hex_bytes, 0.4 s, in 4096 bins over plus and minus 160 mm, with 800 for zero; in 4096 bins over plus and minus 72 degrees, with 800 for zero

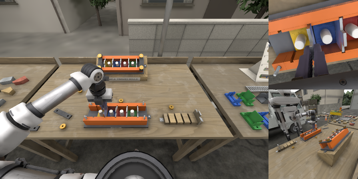R -161 467 333, 0 100 0, 100 0 1, 5. Base. Head 0 45. Camera 572, 0 71 71, 100 0 0

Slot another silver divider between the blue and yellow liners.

800802875800800800FFF800800800800800
